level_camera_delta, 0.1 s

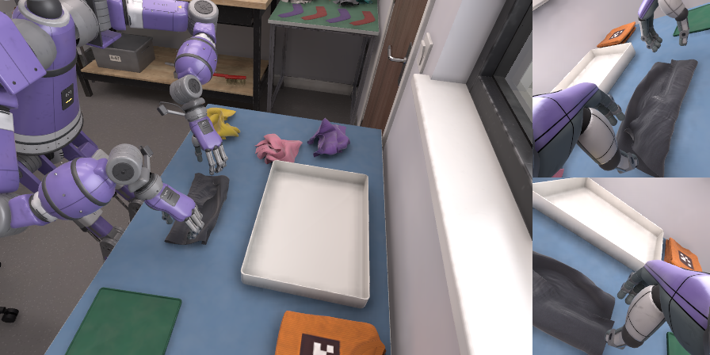R -192 683 535, -8 99 7, 97 10 -22, 51, tips 15 14 124, 21 80 125, 4 80 126, -13 80 122. L -158 681 760, -4 100 -3, -67 0 75, 55, tips 15 -12 125, 21 -82 125, 4 -82 126, -13 -82 121. Base. Camera 762, 2 69 72, 100 -3 0

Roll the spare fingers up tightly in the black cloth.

R496499500499500497501t500499500i500501500m500501500r500500500 L498500501499490500501t500500500i500500500m500499500r500499500 B500500500
